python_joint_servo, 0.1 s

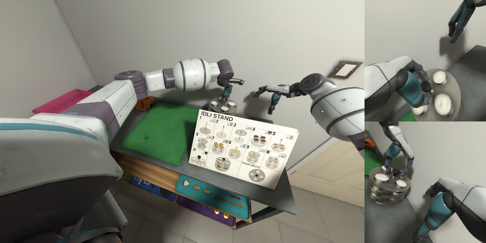R joints 95 11 -68 50 90 -50 -30, 959 104 194, 11 18 -98, 52 83 21, 119, tips 21 -14 152, 30 130 154, 6 130 154. L joints 93 49 -74 87 51 -69 54, 871 316 172, 0 -1 -100, -98 -21 0, 41, tips 21 -27 153, 34 -89 154, 9 -89 154. Torso joints 505. Base. Head 42 43. Camera 159 56 629, 54 49 -69, 67 -74 0
right.servo_j([1.667, 0.196, -1.195, 0.878, 1.566, -0.876, -0.523])
right.gripper.move(0.119)
right.move_thumb(0.021, -0.014, 0.152)
right.move_index(0.030, 0.130, 0.154)
right.move_middle(0.006, 0.130, 0.154)
left.servo_j([1.626, 0.852, -1.290, 1.523, 0.884, -1.209, 0.938])
left.gripper.move(0.041)
left.move_thumb(0.021, -0.027, 0.153)
left.move_index(0.034, -0.089, 0.154)
left.move_middle(0.009, -0.089, 0.154)
torso.move(0.505)
base.move(0.000, 0.000, 0.000)
head.move(0.735, 0.758)

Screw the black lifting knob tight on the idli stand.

right.servo_j([1.665, 0.196, -1.195, 0.876, 1.566, -0.875, -0.525])
right.move_middle(0.006, 0.130, 0.155)
left.servo_j([1.643, 0.763, -1.310, 1.495, 0.739, -1.497, 1.375])
left.gripper.move(0.042)
left.move_thumb(0.022, -0.028, 0.153)
left.move_index(0.033, -0.089, 0.155)
head.move(0.735, 0.757)
